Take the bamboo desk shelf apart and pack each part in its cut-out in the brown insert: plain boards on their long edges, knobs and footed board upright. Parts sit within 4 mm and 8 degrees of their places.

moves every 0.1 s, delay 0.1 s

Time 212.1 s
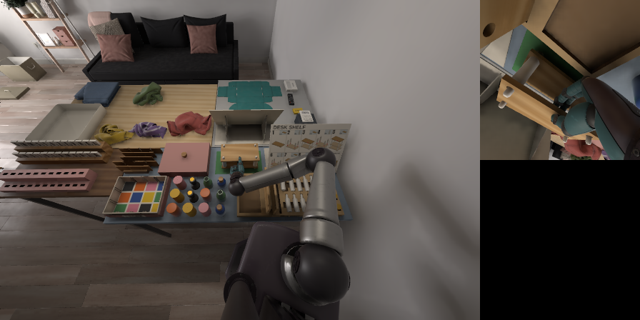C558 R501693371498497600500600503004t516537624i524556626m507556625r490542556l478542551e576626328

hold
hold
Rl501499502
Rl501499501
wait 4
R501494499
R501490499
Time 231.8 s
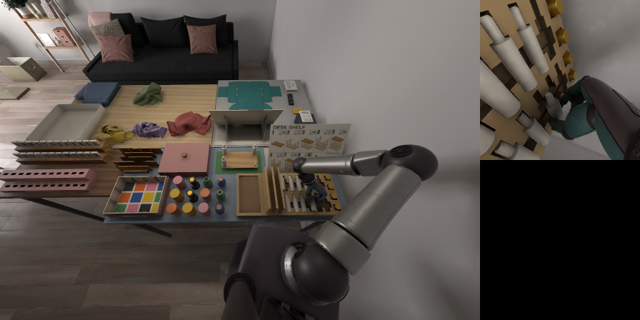C558 R595704314493579439599510502009t515530624i516564625m507545563r490543556l478542551e609590303

hold
hold
R500499499
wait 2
R500500499
R500501498
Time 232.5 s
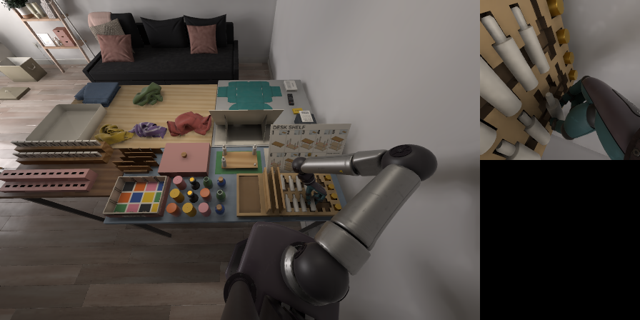C558 R595704314493579439599510502009t515530624i516564625m507545563r490543556l478542551e609590303

R501502498
R501504498
R500505498
R500505498501499500500
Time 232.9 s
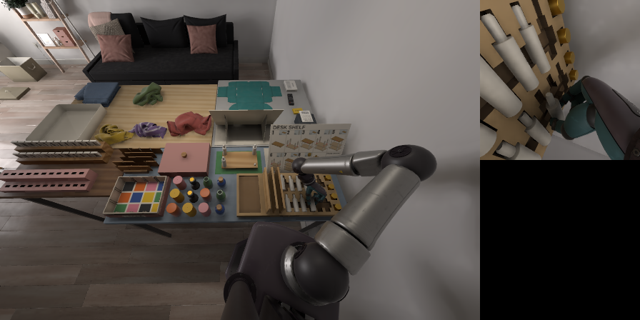C558 R595705314493579439599510502009t515530624i516564625m507545563r490543556l478542551e609590303

R500505497500499500500
R500505498498500500500
R500506499496500500500
R500507500495500500500
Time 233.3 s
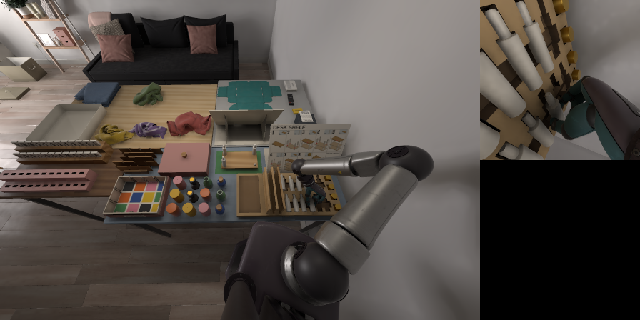C558 R595707314493578438599510503009t515530624i516564625m507545563r490543556l478542551e609592304

R500508500495500500500
R500507500495500500500
hold
hold
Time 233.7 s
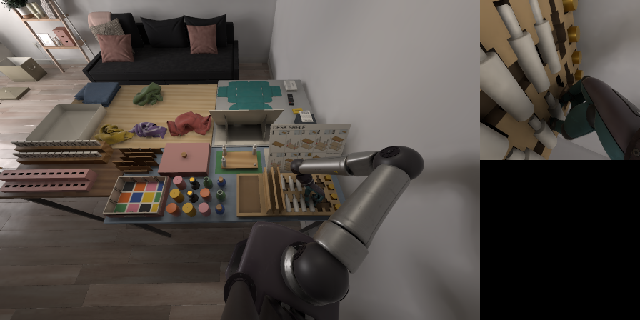C558 R595709314494575434599511502009t515530624i516564625m507545563r490543556l478542551e608595306

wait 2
Rt500508498i501493498
Rt500501500i500499500
Rt500498500i500502500
Rt500497500i500502500
hold
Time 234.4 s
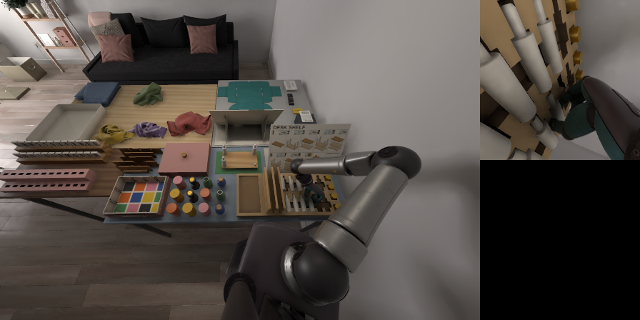C558 R595709314494574433599511502012t515529624i515566625m507545563r490543556l478542551e608596306

Rt500499500i500501500
R500495501t500499500m500499503r500498502l500499502e502499498
R500485505t500499500m500499507r500499504l500499503e501492496
R498472511501500500500i500501500m500498507r500498507l501498506e499481494
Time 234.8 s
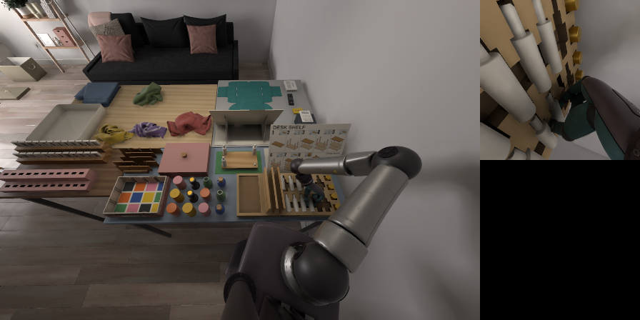C558 R595709314494574433599511502014t515527624i515567625m507544565r490542557l478541552e608596306

R494458519503499501500t500499500m500500506l501499503e496471492
R486450526506498502500m500500505r500500504l501498504
R476448533510497503500m500500502r500500502l501499503
R466451537514496504500m499500502r500500502
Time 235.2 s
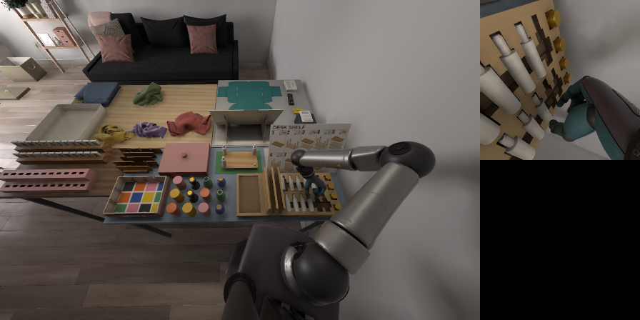C558 R592696321493577436599512504014t515526624i515568625m507543572r490541563l478539557e607588304

R456458539518494506500r500500502l500500502
R449467539521494507500l500500501
R444475539523493507500m500501501r500499501
R442481538523493508500e486487504
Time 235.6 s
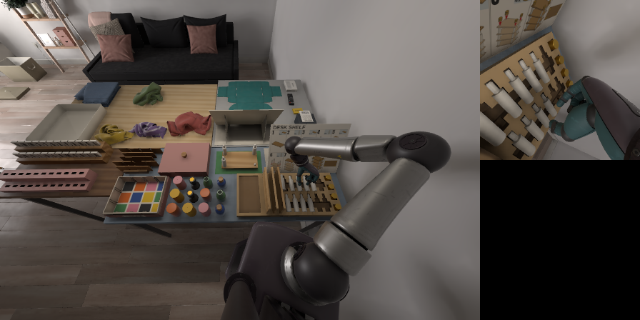C558 R578684334492587452598516513014t515526624i516568625m506543573r490541565l478539559e603577302

R441485536524493508500e487491506
R441488532524493508500e487494507
R441490529524493508500
R441491526524492508500
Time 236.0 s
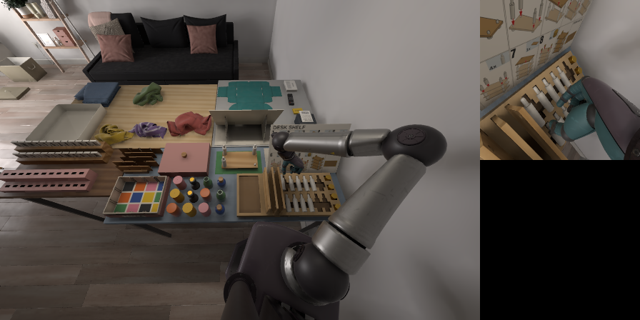C558 R562680345488595472595519523015t515526624i516568625m506544574r490540566l478539559e598574304

R441493523524492508500
R441494519525492508500
R442496515525493509500e481501514
R442497512524493509500e480504516
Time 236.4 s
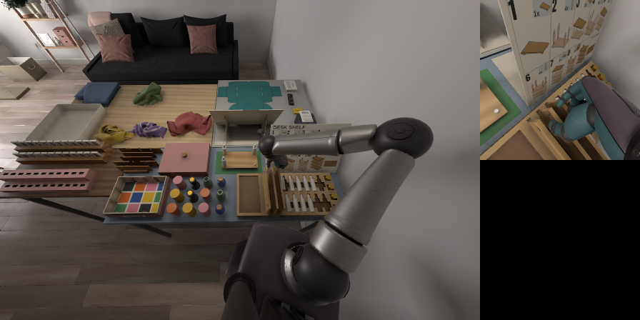C558 R541678355480598500591518538015t515526624i516568625m506544574r490540566l478539559e592572308

R442498509524492509500e477508519
R442499506524492508500e473510521
R443500503524492508500e470514523
R442503500524493508500e466520526
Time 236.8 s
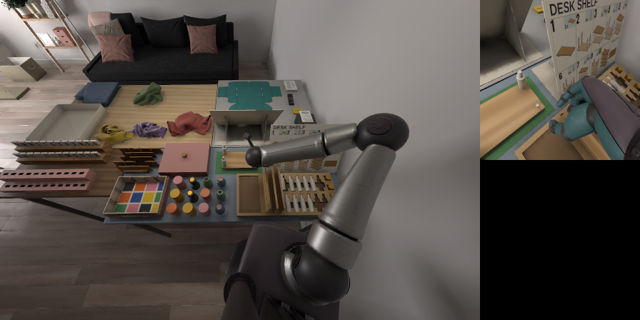C558 R522677359471593523585515550015t515526624i516568625m506544574r490540566l478539559e584574313

R442507500525493509500e461527529
R440513502525493509500e455537532
R439520505524493508500e448544532
R440529509521493507500e447552530
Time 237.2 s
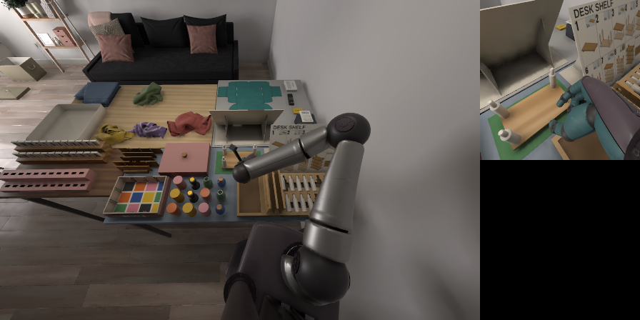C558 R503680361460581543580507560015t515526624i516568625m506544574r490540566l478539559e573581322

R446537512518494506500
R457541514513496505500
R470539513508497503500
R482530510
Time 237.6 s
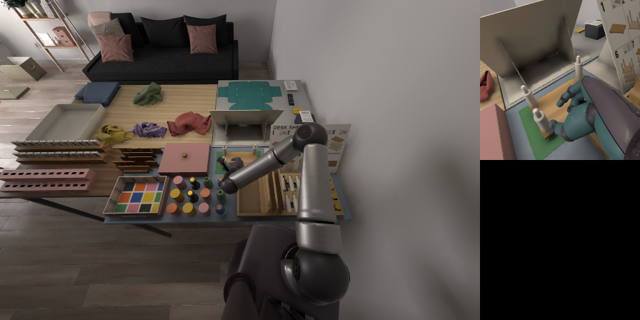C558 R486691365452569554576501565015t515526624i516568625m506544574r490540566l478539559e557598330

R491518506
R496508502501500500500
hold
hold
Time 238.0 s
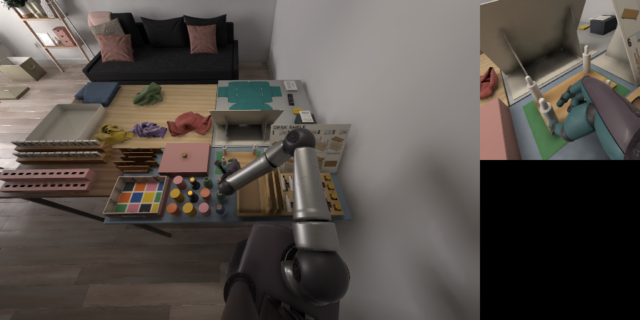C558 R482697368451567556575500566015t515526624i516568625m506544574r490540566l478539559e551606332

hold
hold
R501499499
hold
R502499499
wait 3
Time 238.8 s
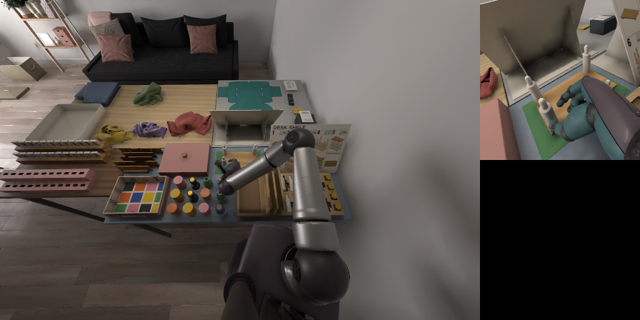C558 R482697368451567556575500566015t515526624i516568625m506544574r490540566l478539559e551606332

R497504503t500494500i499505500
R494509508
R492512510
R492512510i500502500
R494508506
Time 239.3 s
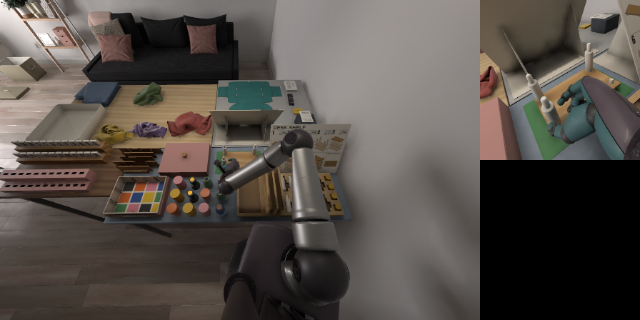C558 R481700370451567556575500566023t515521624i515573625m506544574r490540566l478539559e549608332

R497504503
hold
hold
hold
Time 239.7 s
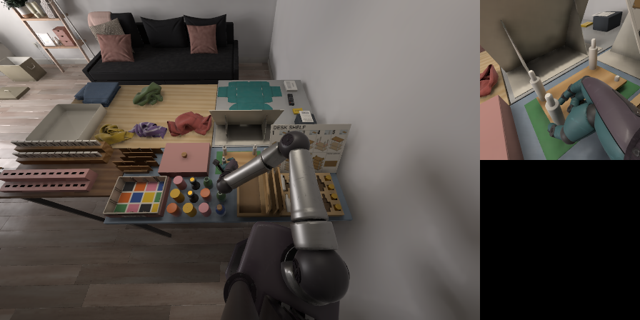C558 R479702372451567556575500566023t515520624i515573625m506544574r490540566l478539559e548610332

Rt500505500i500495500
hold
Rt500505500i500495500
Rt500504500i500495500
Rt500504500i500495500
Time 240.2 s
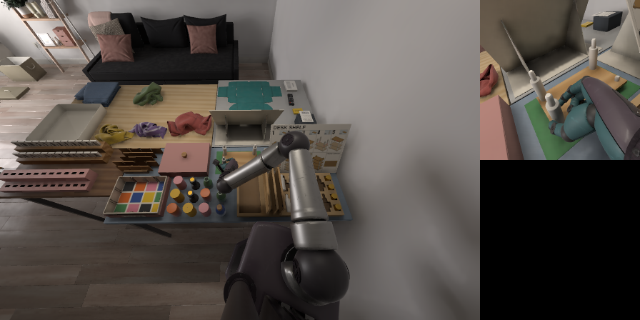C558 R479702372451567556575500566016t515525624i515569625m506544574r490540566l478539559e548610332

Ri500495500
Rt500504500i500495500
Rt500499500i500499500
Rt500505499i500494498m500500499
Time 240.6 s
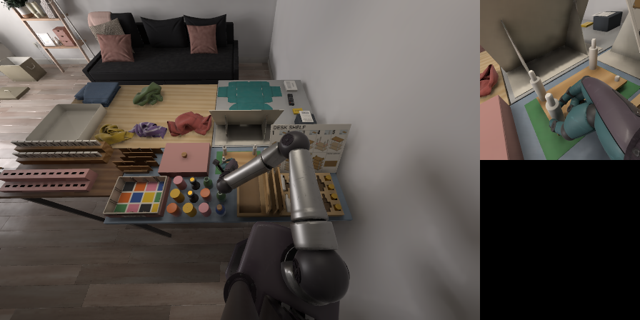C558 R479702372451567556575500566011t515528624i515564626m506544574r490540566l478539559e548610332

Rt501510497i502489496m500500497r500500497l501500498
Rt501515496i502487496
R500495499m500500497r500500497l501501497
R500489499i501488496m500500497r500500497l501501497
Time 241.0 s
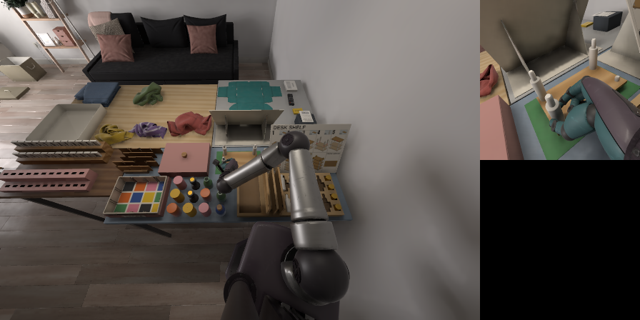C558 R479702372451567556575500566010t515529624i516562625m506544572r490540563l479539558e548610332

R501480498m500500497
R503471497i502487496m500500497r500500497l500500498
R508459495498501500500t502514496m500500497r500501497l500500498
R516449492495502499500
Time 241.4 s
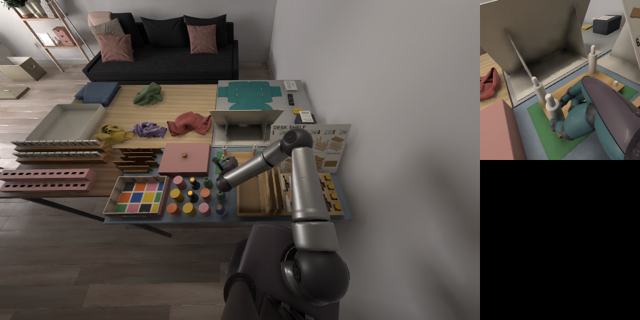C558 R479697371451567556575500566009t515529624i515563625m506544569r490540561l479540555e549606332

R529445487491503497500m500500497r500501497l500501498e536449486
R541446481487504496500
R551454476483505495500m500500497r500501498l500501498
R558462473481506494500
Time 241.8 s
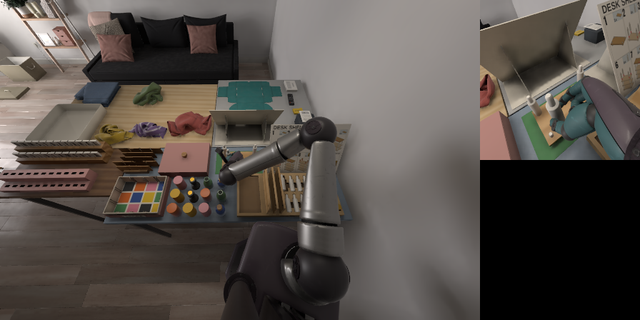C558 R489679367455574550578504563009t515529624i516563625m506544565r490541557l478541552e559591328

R562472470479507493500e550455466
R565479469478507493500m500501499r499501499l500501499e549462463
R566485469477507493500e548468462
R567489469477507493500e545472461
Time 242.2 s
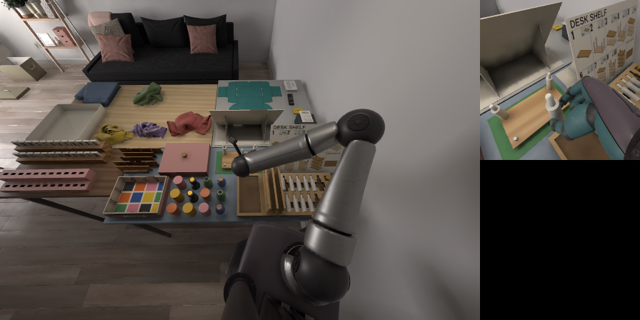C558 R509671358465587535583512555009t515529624i516563625m506545563r490542556l478542551e575575318

R567493469477507493500e541478462
R568498469477508493500e538483463
R568502470477508493500e535489466
R568506470477508493500e531493469
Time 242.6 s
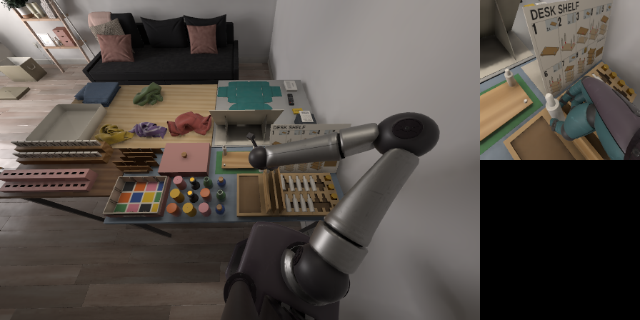C558 R530669348474595515588517544010t515529624i516563625m506545563r489542556l478542551e589567306

R567509470477507493500e528497473
R566513470477507493500e526501477
R566517470478507493500e523506482
R565520471478507493500e521510487
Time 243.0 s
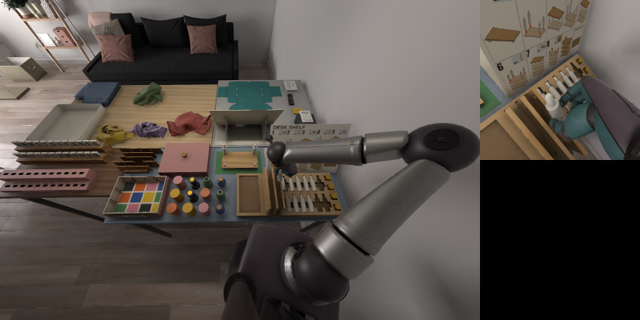C558 R552673339482598492593520532010t515529624i516563625m506545563r489542556l478542551e598565297

R565524471478507493500e520513491
R564527472479507493500e518517495
R563530472479507493500e517520499
R562532472479507493500e516524502
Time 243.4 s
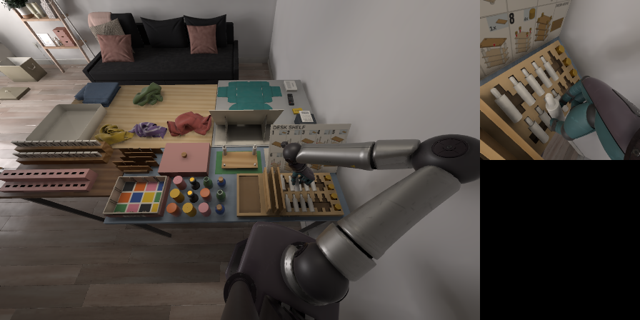C558 R570679330487595473596519522010t515529624i516563625m506545563r489542556l478542551e605569293

R561534472480507493500e515527505
R560536473480507493500e514531507
R556538475482506493500e513534509
R549539478484505494500
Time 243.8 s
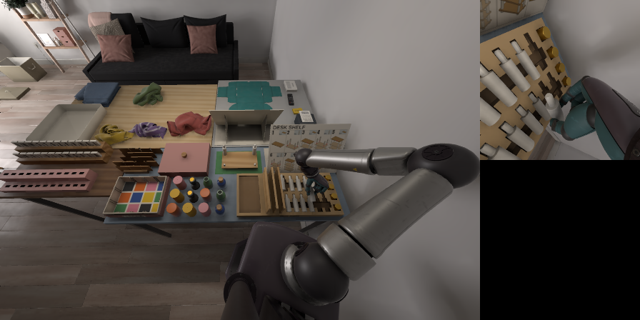C558 R593691320491586450598515509010t515529624i516563625m506545563r489542556l478542551e610577294

R536537483488504495500
R524532488492502497500
R512522493496501498500
hold
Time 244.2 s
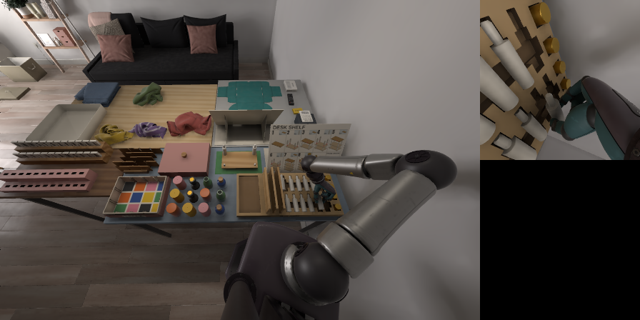C558 R604702315493579440599511503010t515529624i516563625m506545563r489542556l478542551e613588297

hold
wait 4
R499499500
R498500500
hold
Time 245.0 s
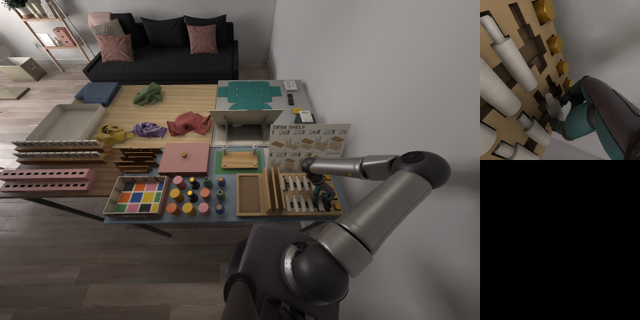C558 R605704314493579439599510503010t515529624i516563625m506545563r489542556l478542551e614590298

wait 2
R500499499
hold
Rt503514496r500501500
R500500499
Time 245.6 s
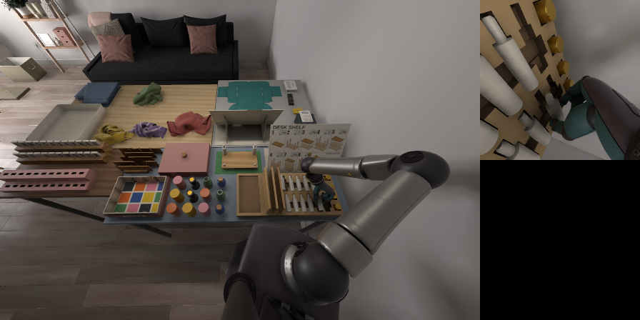C558 R604704315493579439599510503010t515529624i516563625m506545563r489542556l478542551e613590298

R501501498500501500500
R501503498
R501504498
R501505498
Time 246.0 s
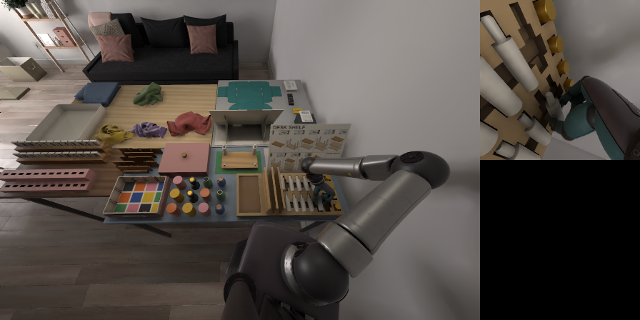C558 R605705314493579439599510502010t516529624i516563625m506545563r490543556l478542551e614590298

R500505497
R500505497499500500500
R500506498497500500500
R500506499495500500500
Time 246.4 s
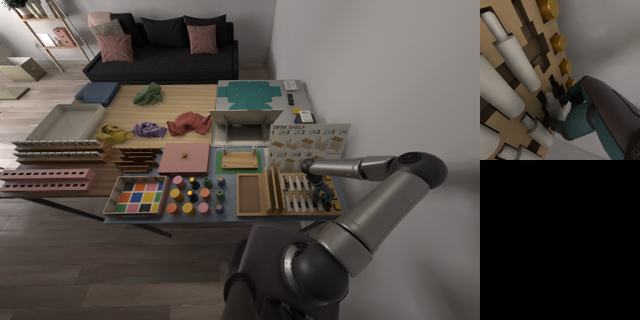C558 R605707314493579439599511502010t516529624i516563625m506545563r490543556l478542551e614592298

R499507500494500500500
R499508501494500500500
hold
R500504500
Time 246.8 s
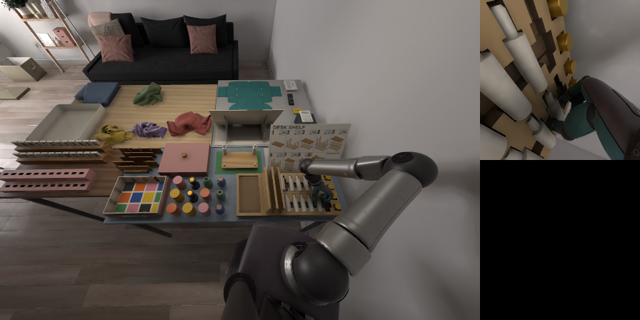C558 R605709314493575434599511501010t516529624i516563625m506545563r490543556l478542551e613595301

hold
Rt501513496
hold
hold
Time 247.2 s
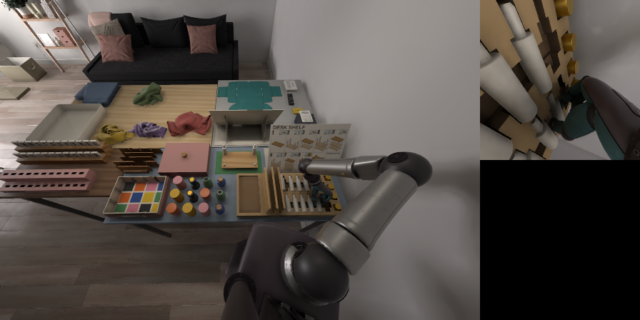C558 R605710314493574433599511501010t516529624i516563625m506545563r490543556l478542551e612597302

Rt500509498i501492498
Rt500502500i500498500
Rt500498500i500501500
Rt501497500i500502500
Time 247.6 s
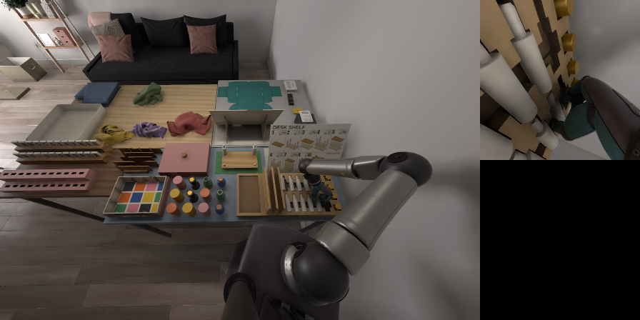C558 R605710314493574433599511501011t515529624i516564625m506545563r490543556l478542551e612597302

hold
hold
R500496500i500502500m500500501r500499501l500500501
R500487504t499500500m500499505r500498503l500498504
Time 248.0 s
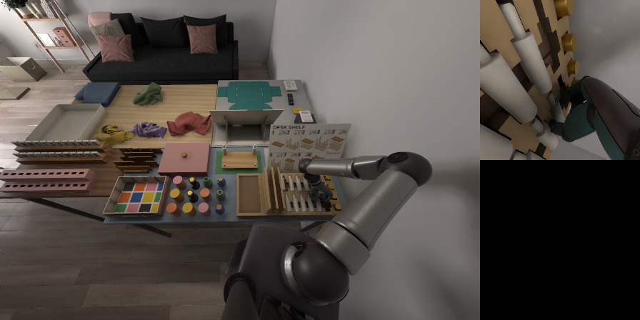C558 R605710314493574433599511501014t516526624i516565625m506545563r490543556l478542551e612597302

R500475510m500498507r501497505l500499503
R497462518502501499500m500498508r500499506l501499504
R492452526506501499500m500500505r500499504
R484449534511502498500m500500504l501498504e489466495
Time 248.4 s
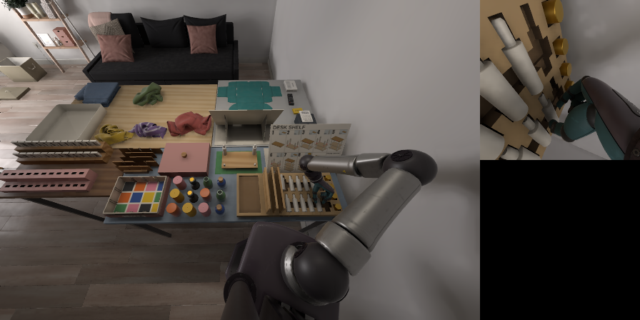C558 R605704317493574433599510501014t515526624i516567625m506543569r490540561l478541554e611592301

R476451541516503497500r500500502e487468497
R468458544519504496500m500500502r500500502l501499503e484473501
R464466545522504495500r500500502e482478505
R460475544524504495500r500500502
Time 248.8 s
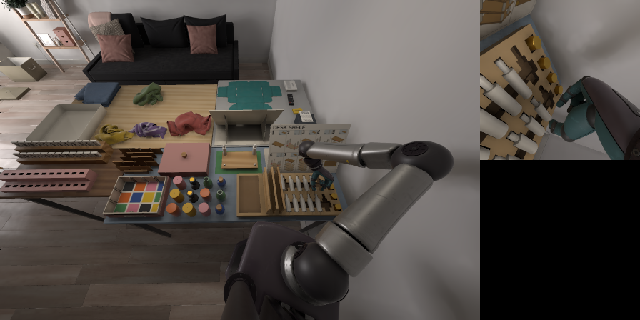C558 R599689330493583445600507499014t515526624i516567625m506543573r490540564l479539558e608582300

R459481542525505495500l500500501
R459486540525505495500
R458490537525505495500
R458492535525505495500
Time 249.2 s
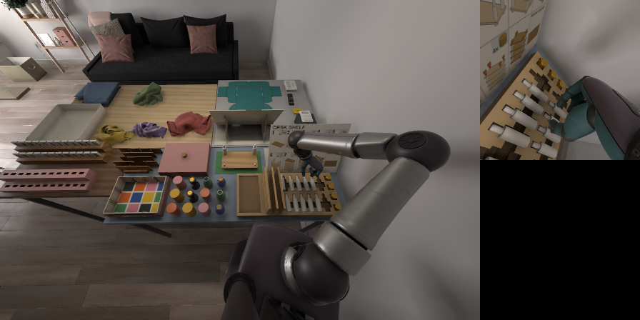C558 R586682344496595469600502495014t515526624i516567625m507543574r490540566l479539560e601577303

R458493532525505495500
R457495530525505495500
R457496527525504495500e473501519
R456497525525504495500e471505521
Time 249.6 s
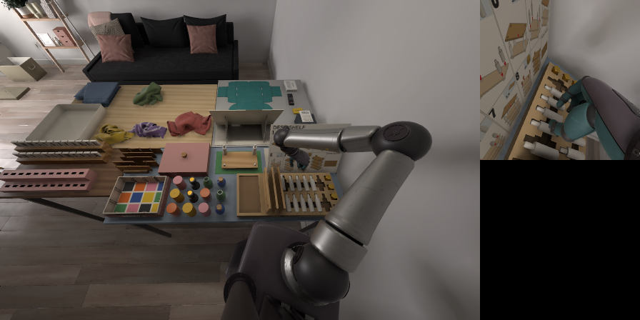C558 R573680356501600496599498490014t515526624i516567625m507543574r490540566l479539560e593575309

R456498522525504495500
R455499519525505495500
R455500516525505495500
R455501514525505495500
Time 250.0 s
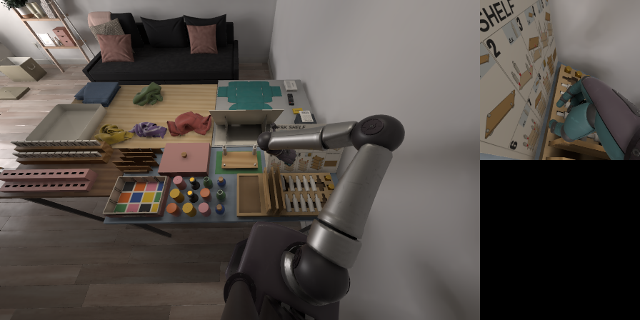C558 R559680365507597523599496485014t515526624i516567625m507543574r490540566l479539560e583576315

R454502512526505495500
R454503509526504495500
R454505508526504495500
R454508508525504495500e450527520
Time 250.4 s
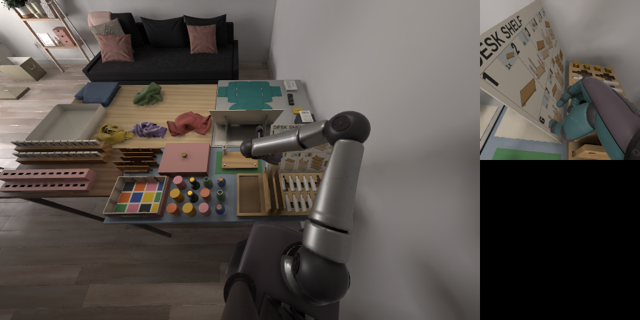C558 R546680370514588545598496479014t515526624i516567625m507543574r490540566l479539560e569580322

R455511510525505495500e448534519
R456517514525505495500
R459524519525504495500
R466534524522504496500
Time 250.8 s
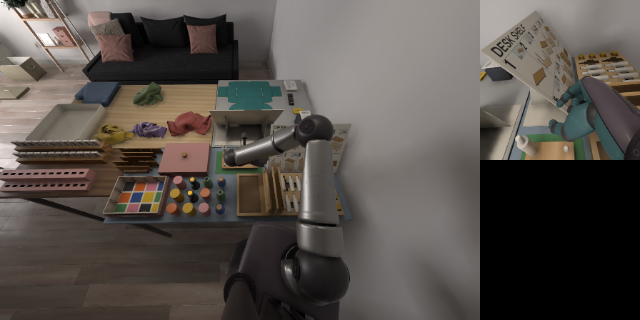C558 R530683375522569569596497472014t515526624i516567625m507543574r490540566l479539560e553590329

R476540527518503497500
R488538526512502498500
R496531521
R500519513
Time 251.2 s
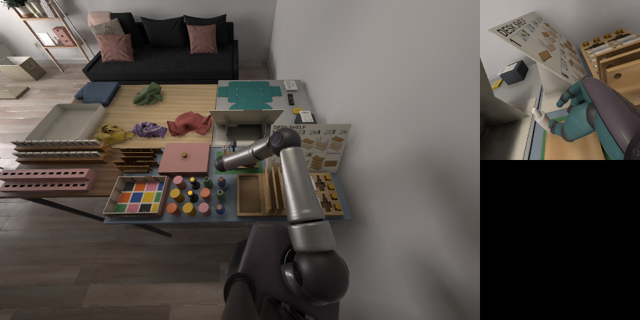C558 R522694384528552581595499468014t515526624i516567625m507543574r490540566l479539560e538606331

hold
hold
hold
hold
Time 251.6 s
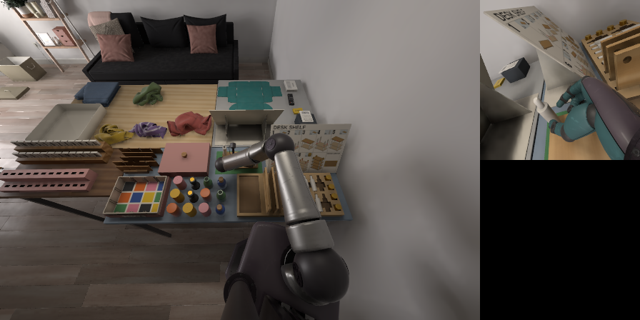C558 R521698387528550582595500468014t515526624i516567625m507543574r490540566l479539560e536611331

hold
hold
R501499498
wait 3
R504502505t500494500i500506500
R506506511501499500500
R508509515
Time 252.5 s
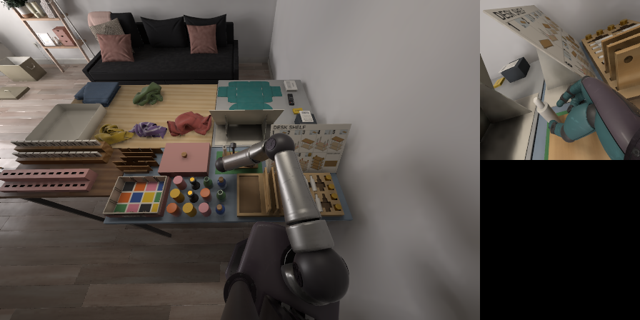C558 R522699388528550582595500468018t515524624i516570626m507543574r490540566l479539560e536611331

R507509515
R505506510
hold
hold
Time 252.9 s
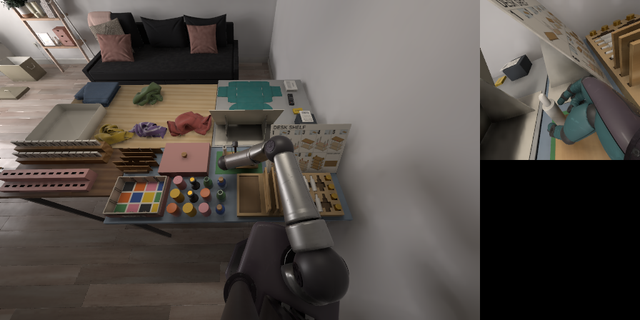C558 R524702393527550582595500469023t515520624i516573626m506543574r490540566l479539560e536614331

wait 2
Rt500505500i500495500
hold
Ri500495500
Rt500504500i500495500
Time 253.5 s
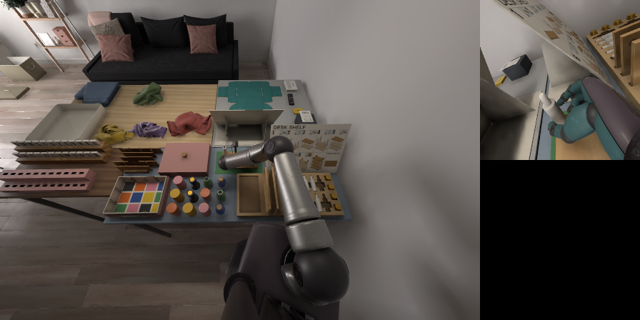C558 R524702393527550582595500469020t515522624i516571626m506543574r490540566l479539560e536615331

Ri500495500
Rt500503500i500495500
Rt500503500i500495500
Rt500504500i500494500
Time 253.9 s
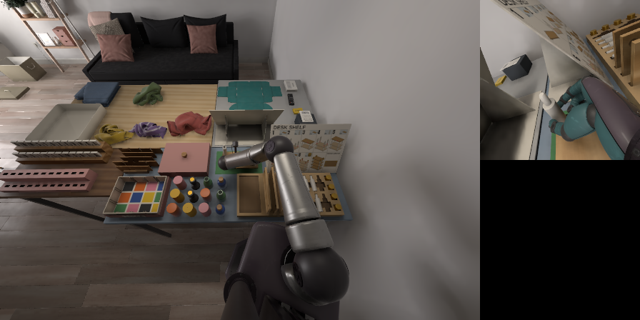C558 R524702393527550582595500469012t515527624i516565626m507543574r490540566l479539560e536615331

Rt500502500i500496499
Rt500508498i501491497m500500498r500500498l500500498
Rt501513496i502487495m500500497r500500497l501500497
Rt501514496m500500497
